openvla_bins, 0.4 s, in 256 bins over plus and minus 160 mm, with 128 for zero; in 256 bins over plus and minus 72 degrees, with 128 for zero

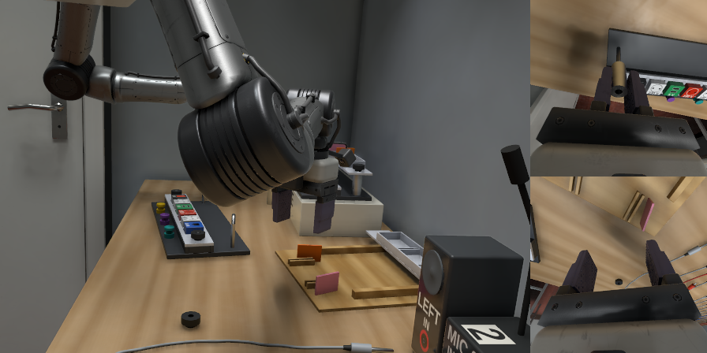R 60 69 832, -5 98 21, 79 17 -59, 69. L -153 -33 1285, -5 98 21, 25 21 -94, 20. Camera 362, 6 -98 -21

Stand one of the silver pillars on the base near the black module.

128 128 128 128 128 128 187 127 151 133 128 128 128 0
